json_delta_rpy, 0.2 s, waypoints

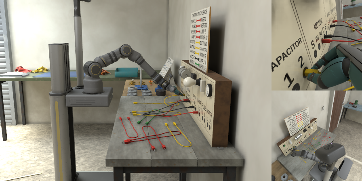R 667 34 78, 84 -4 -54, -4 -100 0, 0, tips 13 32 103, 14 50 105, 5 34 54. Base. Camera 366 -1823 499, -1 98 -21, 100 1 0

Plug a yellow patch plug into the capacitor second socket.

{"arm": {"position": {"x": -0.1, "y": 0.2, "z": 0.0}, "rotation": {"roll": 0.0, "pitch": 0.0, "yaw": 0.1}, "thumb": {"thumb_x": 0.0, "thumb_y": -1.0, "thumb_z": 0.0}, "index": {"index_x": -0.1, "index_y": 1.0, "index_z": 0.0}, "middle": {"middle_x": -0.1, "middle_y": -0.1, "middle_z": 0.0}}, "base": {"forward": -0.2, "left": 0.1, "turn_left": 0.0}}
